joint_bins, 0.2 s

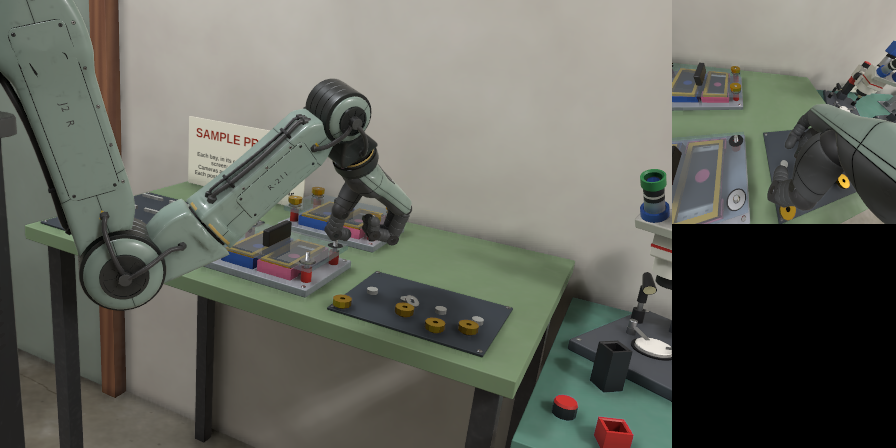R joints 50 8 124 16 -100 8, 453 -298 88, 13 27 -95, 71 -70 -10, 19, tips 22 30 128, 23 83 130, 8 52 89, -13 48 80. Torso joints 601. Camera -491 -542 431, 91 27 -31, 31 -95 8

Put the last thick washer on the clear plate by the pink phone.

149 141 97 149 137 112 42 128 128 128 128 128 128 128 128 128 128 128 128 128
